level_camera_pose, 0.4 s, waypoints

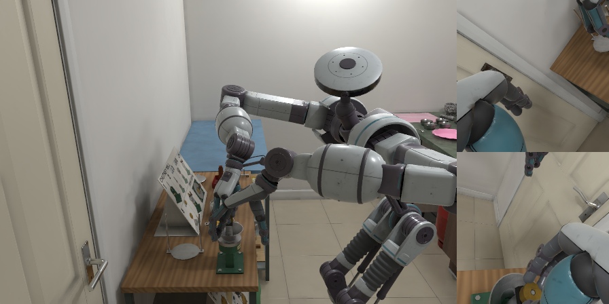R -21 680 1243, 2 100 0, -60 1 -80, 22, tips 20 37 153, 34 79 154, 8 79 154. L 14 605 978, -6 96 -26, 96 -1 -28, 119, tips 22 13 151, 30 -130 153, 6 -130 155. Base. Camera 1683, -1 33 94, 100 3 0
R495670561502600500440501420022t500500500i500500500m500500500 L504651494494596474596499472119t500500500i500500500m500500500 B500500500

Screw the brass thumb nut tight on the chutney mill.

R495670561500600500401500485007t504521494i499490497m500493498 L504651494493596474596499472118m500501500
